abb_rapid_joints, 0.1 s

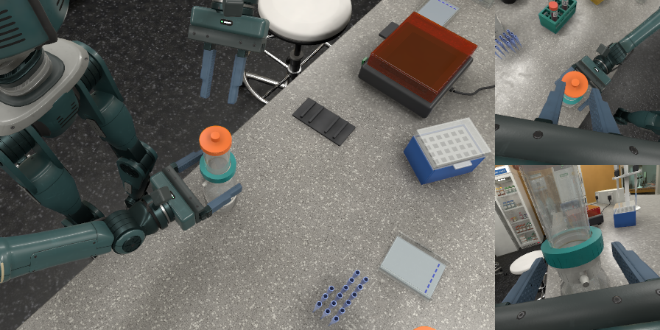R joints 73 38 -113 92 -122 -30 14, 507 -2 1023, 36 93 -4, 93 -36 -1, 92. L joints 103 40 -89 100 -69 57 -16, 494 30 1215, 19 -63 -75, -96 -26 -2, 34. Torso joints 498. Base. Camera 746 -326 1743, -24 44 -87, 86 51 2
T_ROB_R: MoveAbsJ [73.4,38.4,-112.6,92.0,-121.8,-30.5,13.9], vmax, fine, tool0;
T_ROB_R: g_MoveTo 91.7;
T_ROB_L: MoveAbsJ [102.6,39.9,-88.6,100.1,-69.0,57.4,-16.2], vmax, fine, tool0;
T_ROB_L: g_MoveTo 33.8;
Set_torso [497.9];
Set_base [0.0,0.0,0.0];

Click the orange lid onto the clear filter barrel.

T_ROB_R: MoveAbsJ [73.6,38.8,-112.8,92.3,-121.9,-30.5,14.0], vmax, fine, tool0;
T_ROB_L: MoveAbsJ [106.3,42.9,-88.7,100.5,-64.6,60.0,-18.3], vmax, fine, tool0;
Set_torso [496.9];
